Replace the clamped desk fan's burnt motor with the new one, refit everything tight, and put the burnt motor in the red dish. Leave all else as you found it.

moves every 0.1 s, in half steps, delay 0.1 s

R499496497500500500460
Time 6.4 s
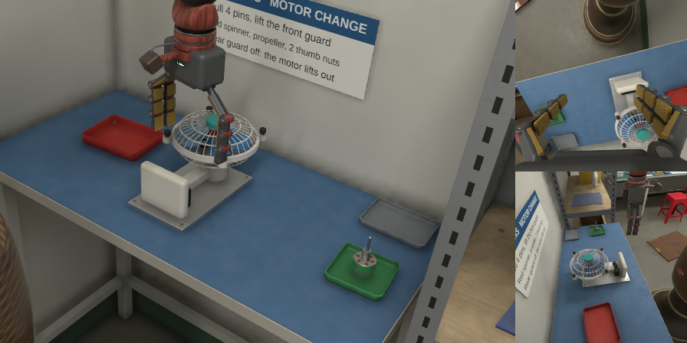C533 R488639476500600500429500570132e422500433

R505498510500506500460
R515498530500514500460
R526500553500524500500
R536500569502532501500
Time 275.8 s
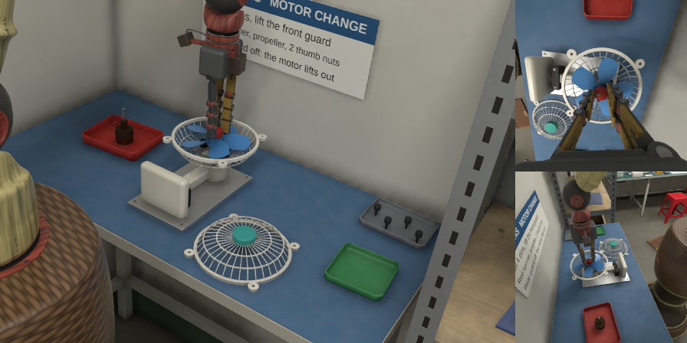C533 R497660534500600500540500592026e457518470

hold
R501498498501502498511
hold
hold
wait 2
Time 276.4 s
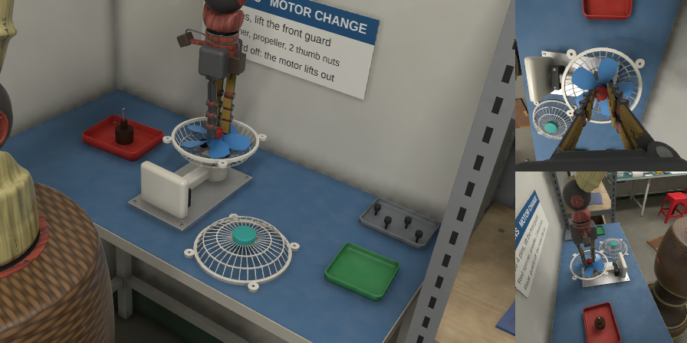C533 R497660534500600500540500592026e457518470

hold
hold
hold
R499484496
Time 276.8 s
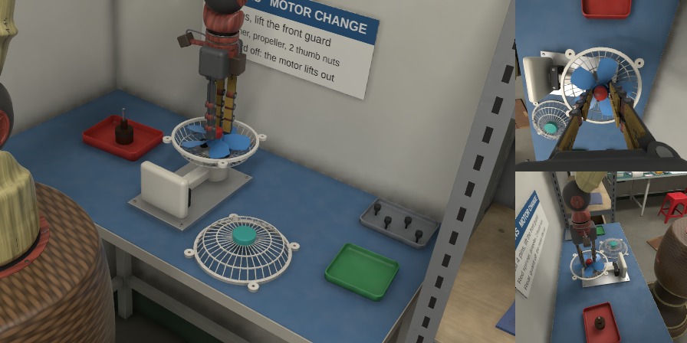C533 R497661534500600500541500591037e457518470

R499464496
R505456485502490501519
R512462460502474501500
R519478432499458502500
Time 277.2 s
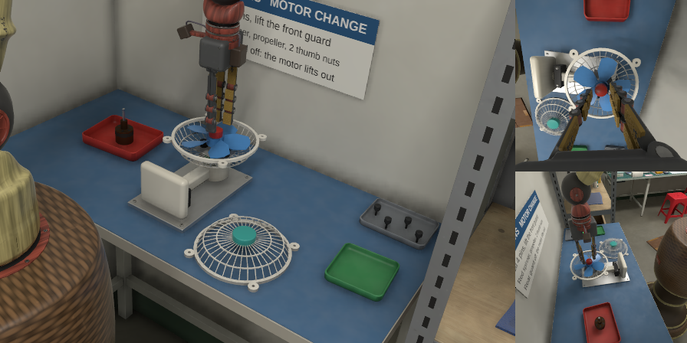C533 R497655533500600501538499592037e455515467

R526490412499442502500
R530504400500434500500
R530514398500432500500
R528522400498432499500
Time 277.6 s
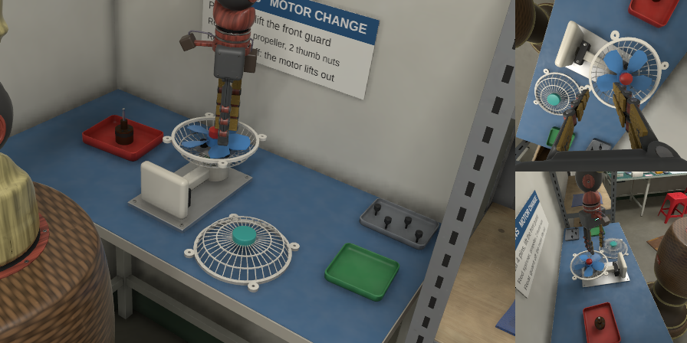C533 R503653516500600501499499600055e456511457

R527528402498432499500
R528532404501434498500
R526540405501436498500
R525546409498438499500
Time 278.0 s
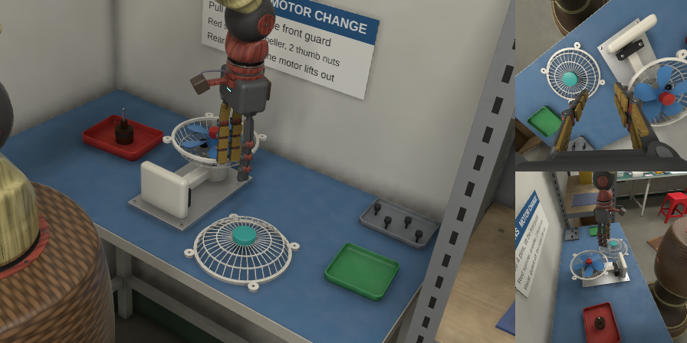C533 R509660495499600501451499587056e460510449

R525548415498442499500
R521546433498454499500
R511540455499470497500
R505528479499486497500
